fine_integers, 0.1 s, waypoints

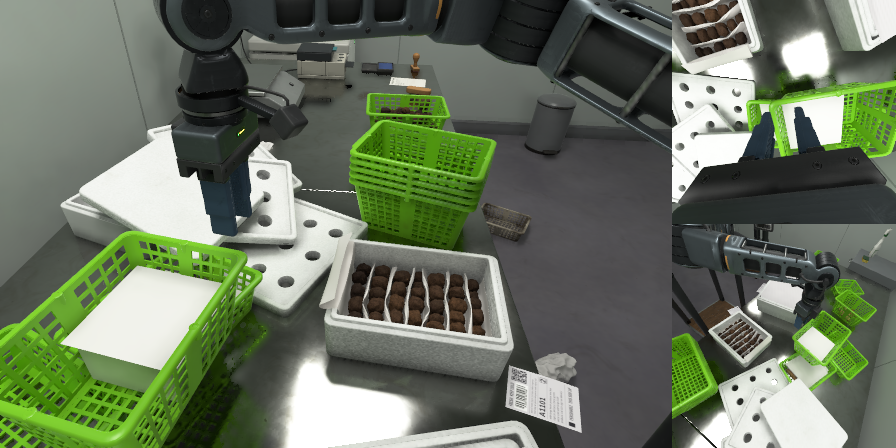R 891 -150 1079, -1 1 -100, 17 99 1, 30. Camera 737 261 1369, 6 -81 -58, -100 -8 1
89104,-14983,107900,-2619,-31222,-93,3030

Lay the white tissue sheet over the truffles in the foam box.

95275,-12391,105933,-2912,-31279,-53,3030
